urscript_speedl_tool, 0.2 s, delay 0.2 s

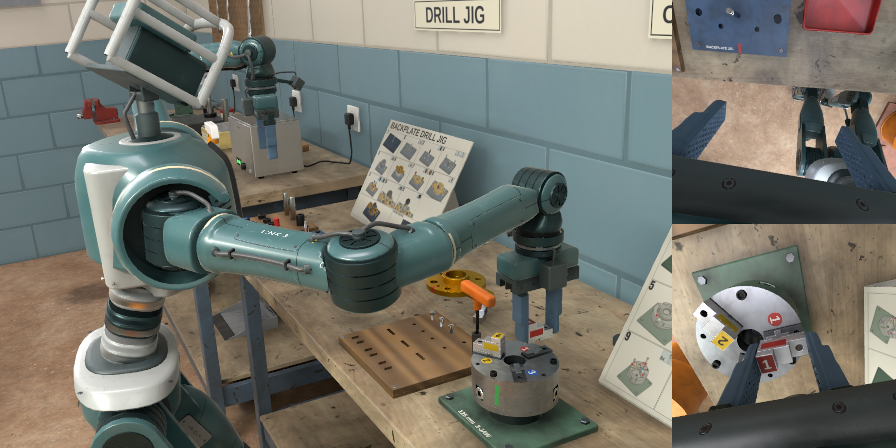R 260 491 962, 0 100 -1, 92 0 40, 44. L -173 316 1558, 0 100 0, 25 0 -97, 110. Base. Camera 628, -2 31 95, 100 7 0

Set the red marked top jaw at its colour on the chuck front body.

speedl(in_tool([0.001, 0.000, 0.029, 0.00, 0.00, -0.02]), a=5) # right
rq_move(177) # right
speedl(in_tool([0.000, 0.000, 0.000, 0.00, 0.00, 0.00]), a=5) # left
rq_move(0) # left
set_base([0.000, 0.000, 0.00])
